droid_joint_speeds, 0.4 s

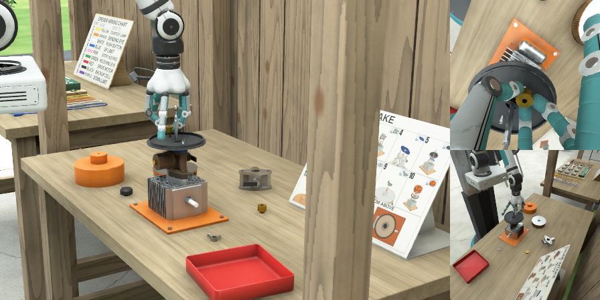R joints 1 22 128 0 30 6, 466 -6 960, 0 0 -100, 99 -13 0, 17, tips 0 -17 146, 101 -33 139, 10 13 146, -9 13 147, -99 -32 140. Torso joints 762. Base. Camera 31 -1671 1395, 32 91 -28, 94 -33 0

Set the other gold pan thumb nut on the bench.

[0.00, -0.05, 0.00, 0.00, 0.06, 0.00, 0.99, 0.000, 0.004, -0.004, -0.015, 0.006, 0.010, -0.004, -0.003, -0.002, 0.002, -0.005, -0.003, 0.014, 0.003, 0.009, 0.000, 0.000, 0.000, 0.000]
